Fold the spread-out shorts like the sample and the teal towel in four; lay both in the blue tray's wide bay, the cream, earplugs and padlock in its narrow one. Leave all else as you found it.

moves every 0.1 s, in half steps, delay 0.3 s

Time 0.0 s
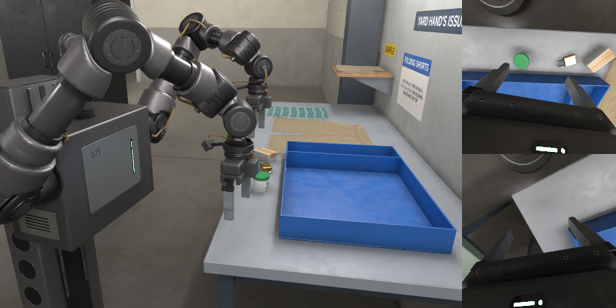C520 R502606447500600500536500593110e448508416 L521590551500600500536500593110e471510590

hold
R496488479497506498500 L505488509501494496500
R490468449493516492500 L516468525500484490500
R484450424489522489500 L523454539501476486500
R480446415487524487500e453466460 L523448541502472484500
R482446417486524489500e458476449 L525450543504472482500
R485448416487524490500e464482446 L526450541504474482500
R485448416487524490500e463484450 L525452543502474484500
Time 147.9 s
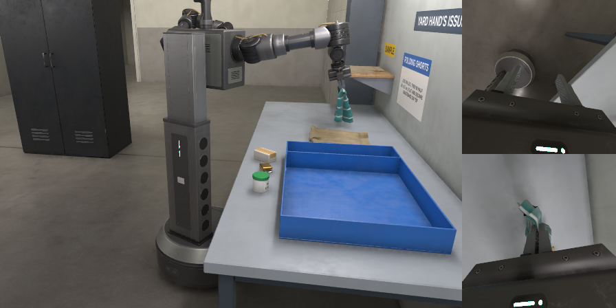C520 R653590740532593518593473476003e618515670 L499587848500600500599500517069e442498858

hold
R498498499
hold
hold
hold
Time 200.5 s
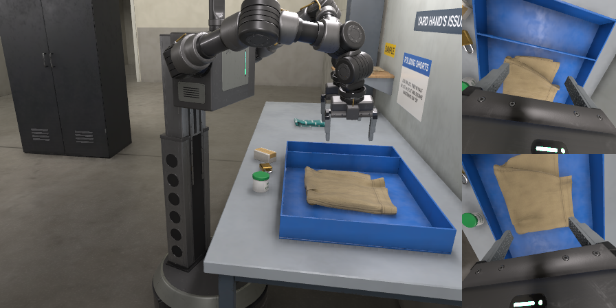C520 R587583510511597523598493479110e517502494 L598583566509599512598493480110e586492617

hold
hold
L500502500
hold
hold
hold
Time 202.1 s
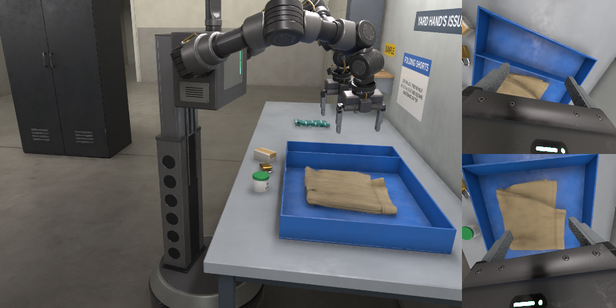C520 R603583538507597524600493500110e537502508 L602583595507599514600493501110e581493642

B483499574
B484499571
L498498499 B486499562
B489499552
R501500496 B491499540
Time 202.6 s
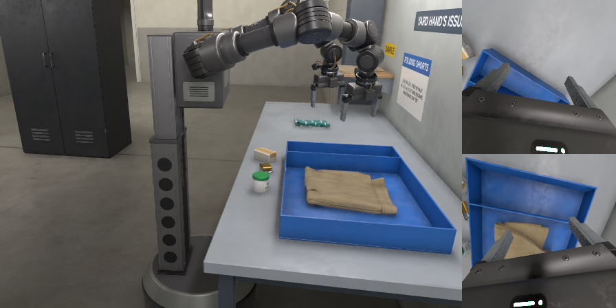C520 R615583580500597525596493527110e560502533 L598584635503599515596493528110e565493674

L501500496 B494500527
R499502494 L501500496 B497500513
R498500493 L501500493
L501500496
hold
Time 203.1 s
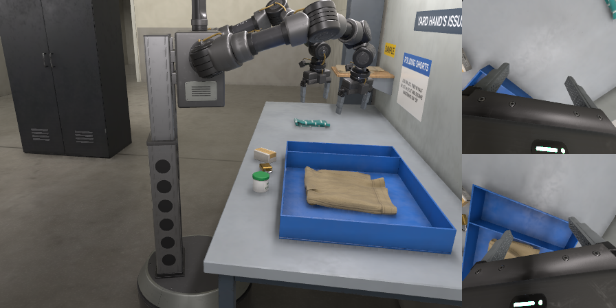C520 R617583600497597525592493540110e568502547 L593583652501599515591493540110e554493687

hold
hold
L500500533498506499460
L502502562497512500460
L504504582496514499460
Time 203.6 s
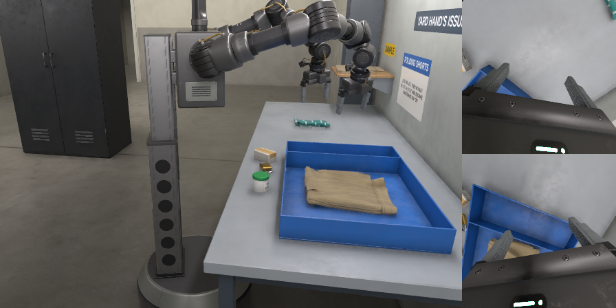C520 R617583599497597525592493540110e568502546 L593583652501599516591493540110e554493686

L505506588496514499500
L504506585496514499460
L504508582497514500463e490492577
L502510581497514500500e487494574
L502512581496516499500e486498576
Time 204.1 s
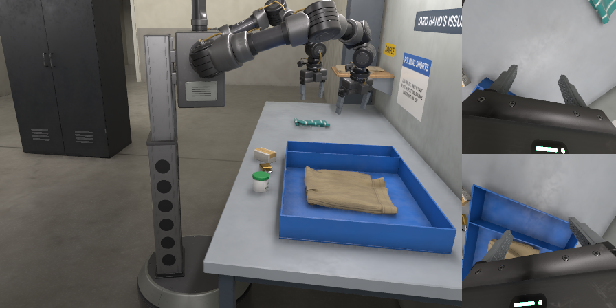C520 R617583599497597525592493540110e568502546 L594585670503599512595493530067e554491706

L504514582496514499500e486504573
L504516582497514498500e486514576
L503518584497514498500e487526581
L502520581497514498500e485528577
L504522582497514500500e483534576
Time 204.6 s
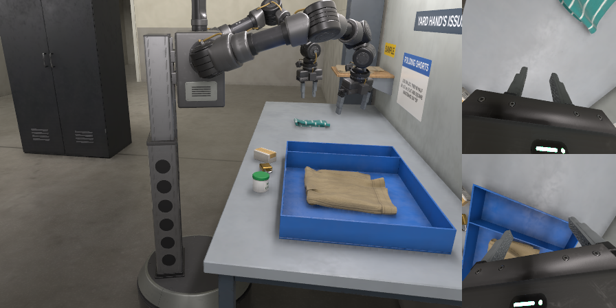C520 R617583599497597525592493540110e568502546 L595588691505599508598493518044e551491725

L504526582497516500500e481534572
L504526582497514498500
L502528581497514498500e476532565
L504528582497514498500e474538566
L504530582497514498500e474536559
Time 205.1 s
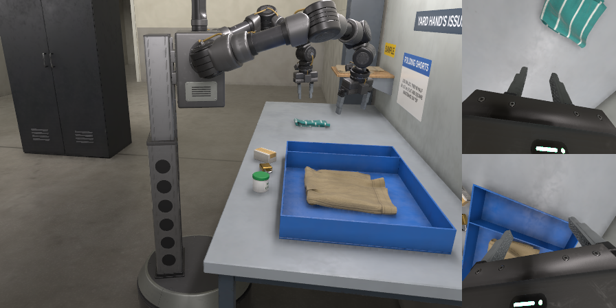C520 R617583599497597525592493540110e568502546 L596594711507600504600492505044e546499743

L504534582498514496500e472534555
L504534579498514496500e473544553
L502538581497514498500
L504538582497514498500
L504540582498514496500
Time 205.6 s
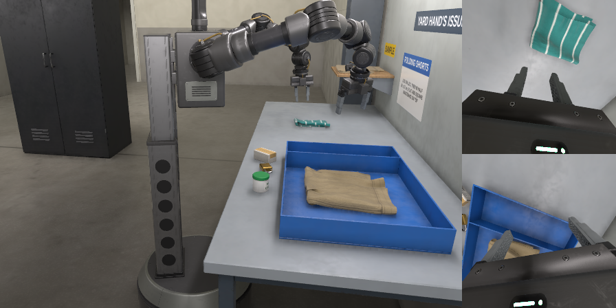C520 R617583599497597525592493540110e568502546 L597602732510599501599490493044e540509758

L504538575498514496500e481542531
L503526551
hold
hold
hold
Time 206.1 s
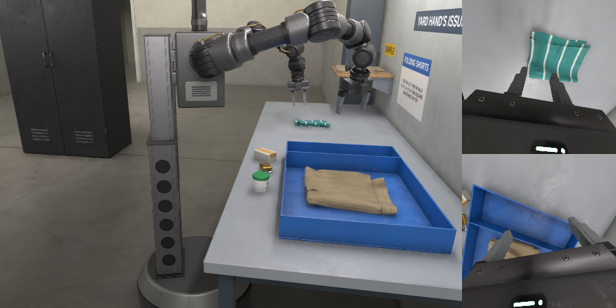C520 R617583599497597525592493540110e568502546 L598611751512599497598488482044e534518767

hold
hold
L497526500
L497552498
L495568496
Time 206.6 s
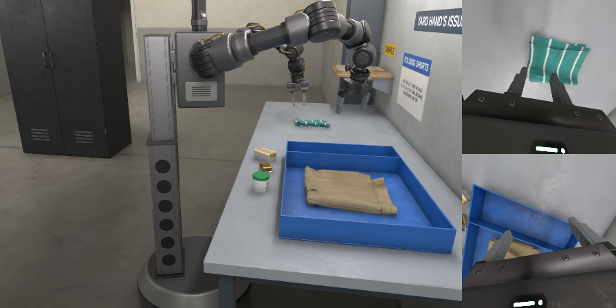C520 R617583599497597525592493540110e568502546 L598611751512599498598487482044e534518767

L497566498
L494566498
L494562498
L497544498
L498526499
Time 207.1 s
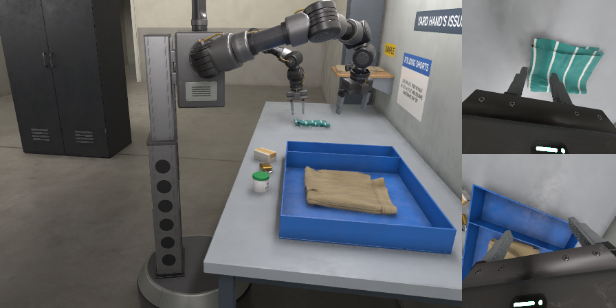C520 R617583599497597525592493540110e568502546 L597626750512599497598488482044e536527767

L501514498
L500514500
L500512500
L500512500500500500496
hold
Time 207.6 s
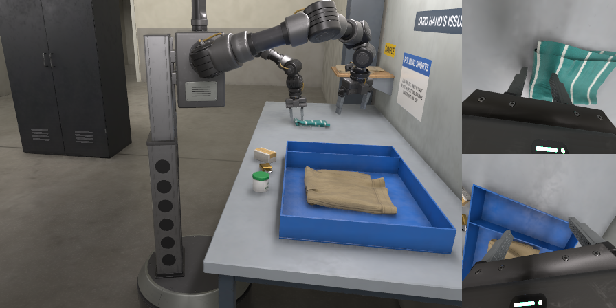C520 R617583599497597525592493540110e568502546 L596634750512599497598488482044e537532766

L503502500500500500491
L506502499
L506500499500500500496
L504500498
L503500500500500500494
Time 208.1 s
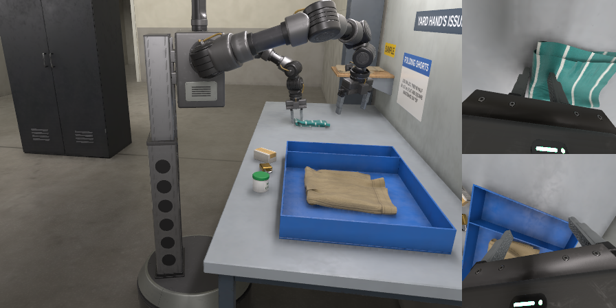C520 R617583599497597525592493540110e568502546 L597635750512599497598488482035e538533765

L504500498
L504500498500500500496
L504500498
L504500501500500500496
L506500499
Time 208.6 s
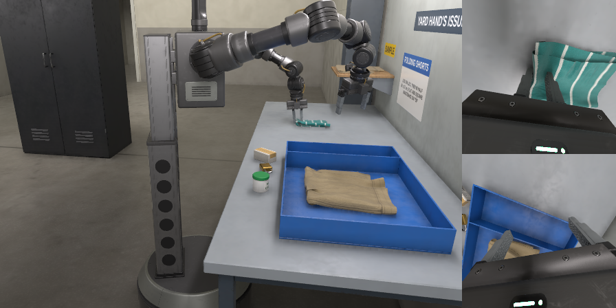C520 R617583599497597525592493540110e568502546 L598635749512599497598488482022e538534764

L504500498500500500495
L504500498
L503502500500500500496
L503502500
L504502501500500500497
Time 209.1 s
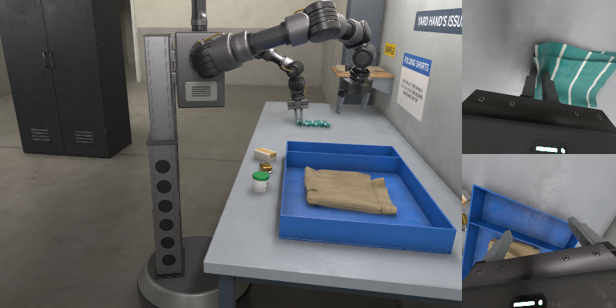C520 R616583599497597525592493540110e568502546 L599635749512599497598488482013e539534763

L506502499
L504506501
hold
L504506501
hold
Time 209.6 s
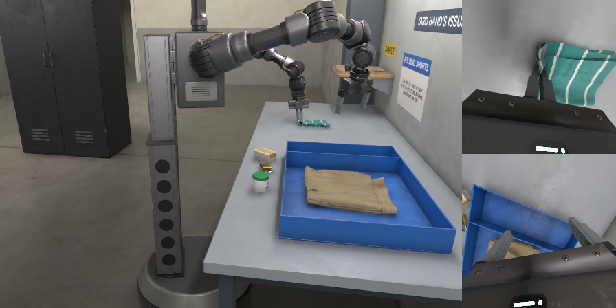C520 R616583599497597525592493540110e568502546 L600635749512599497598487482006e540534763

hold
hold
L502496501
L502488501
L503482500e503480500
L503476500500500500495
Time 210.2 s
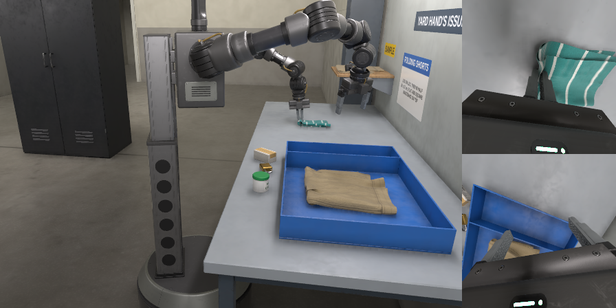C520 R616583599497597525592493540110e568502546 L601635749512599497598487482006e540534762

L504466498
L507462498
L510458497
L510458497
L510458497
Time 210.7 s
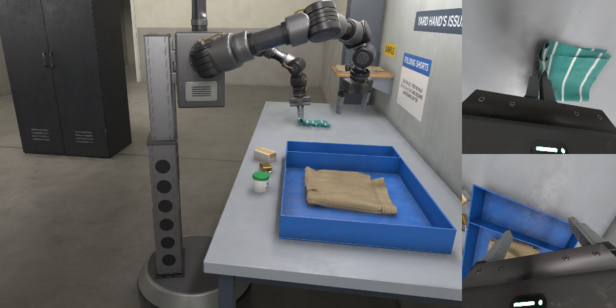C520 R616583599497597525592493540110e568502546 L602628749512599497598487482004e540529762

L510460497
L506474499
hold
hold
hold
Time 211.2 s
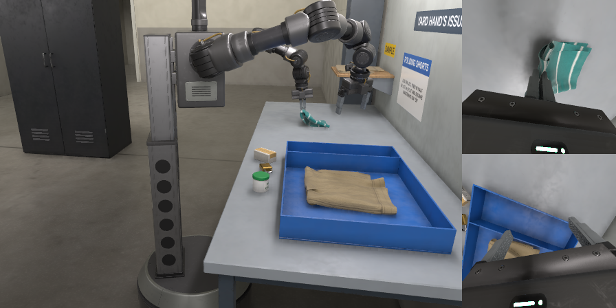C520 R617583599497597525592493540110e568502546 L604619748512599497598487482004e540524761

hold
L501496498
L510474497
L521448496
L531424494
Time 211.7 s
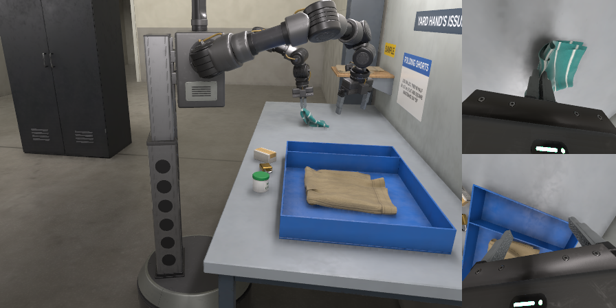C520 R617583599497597525592493540110e568502546 L604618748512599497598488482004e540523761

L535414492
L539406490
L539408490
L536418490
L529432490
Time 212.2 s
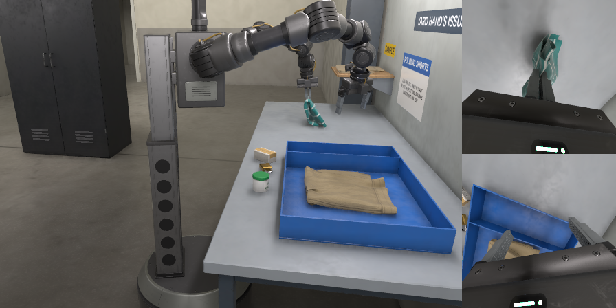C520 R617583599497597525592493540110e568502546 L612598747512599497598487482004e544515755

L518448486500492500500
L510460485500482500500
L505464481500476500500
L503466480500474500500e504480482
L503470477500470500500e504482482
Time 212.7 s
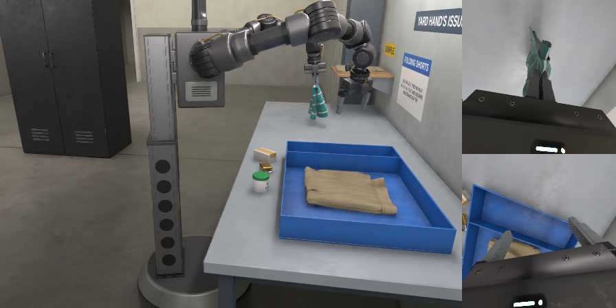C520 R617583599497597525592493540110e568502546 L618584744512599498598488487004e548507746

L504474475498468499500e501482486
L505474474498466499500
L505476474498466499500
L504478472498464499500e507484478
L505480471497462500500e503478474
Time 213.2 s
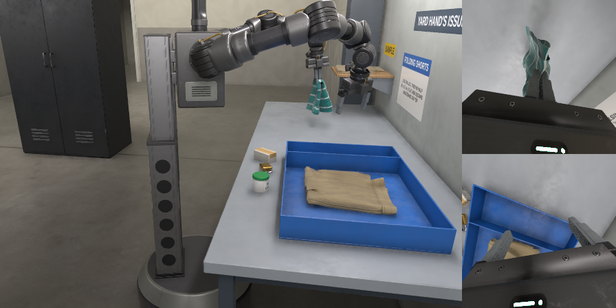C520 R617583599497597525592493540110e568502546 L619577738513599501598487513003e548503742

L504480470497462500500e505478471
L505484468498462499500e510488472
L505486471500462500500e508490471
L505486471498462499500e509488469
L505488471498460499500e508490471
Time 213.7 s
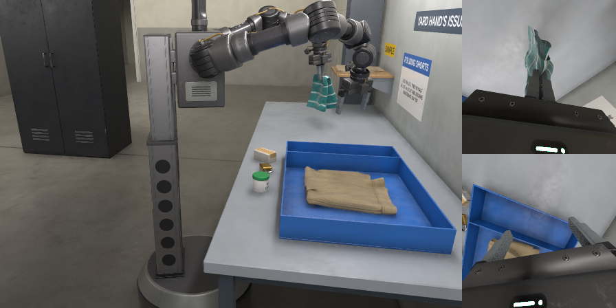C520 R617583599497597525592493540110e568502546 L620572731513599503589487544003e550498736

L504490470498462499500e509492469
L505492471498462499500e509492469
L504494472498464499500e511498470
L504494472498466499500e509496469
L503496474498468499500e509494469
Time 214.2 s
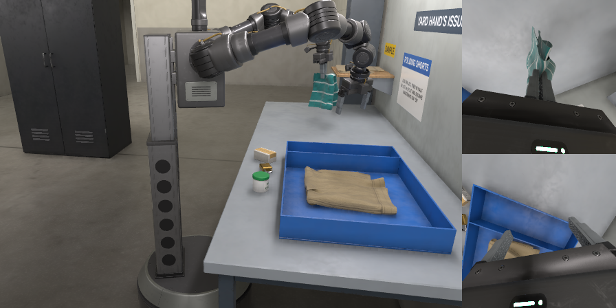C520 R617583599497597525592493540110e568502546 L622569724512599506569487571003e552496728

L503496477500468500500e508496468
L502498478500470500500
L502498478498474499500
L504498482498478499500e503498480
L503500490e501494483
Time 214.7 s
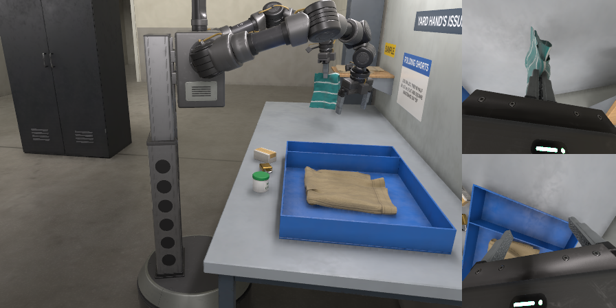C520 R617583599497597525592493540110e568502546 L622568717510599509547487588003e554496721

L501500496500494500500
hold
hold
hold
hold
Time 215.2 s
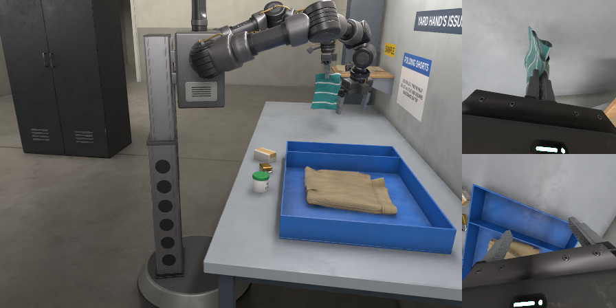C520 R617583599497597525592493540110e568502546 L623568715510599509537488592003e555495718

hold
hold
hold
hold
hold
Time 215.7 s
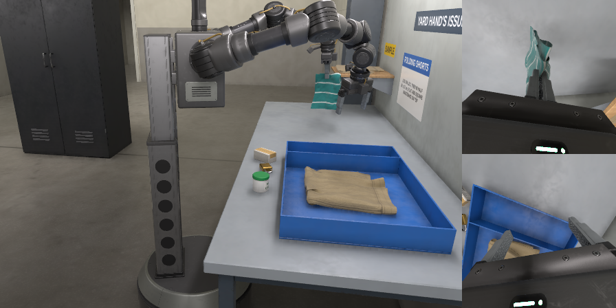C520 R617583599497597525592493540110e568502546 L623568715510599509537488592003e555495718

hold
hold
hold
hold
hold
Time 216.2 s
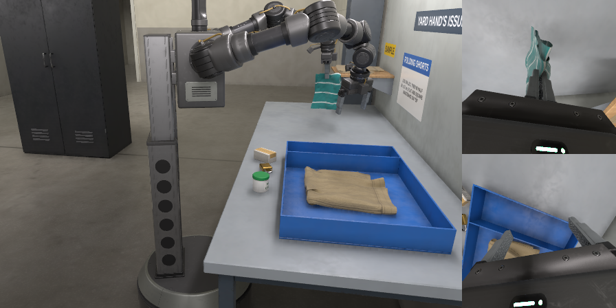C520 R617583599497597525592493540110e568502546 L623568715510599509537488592003e555495718

hold
B500500497
B502500491
B503500483
B504500475
R501502496 L501500496 B505500467
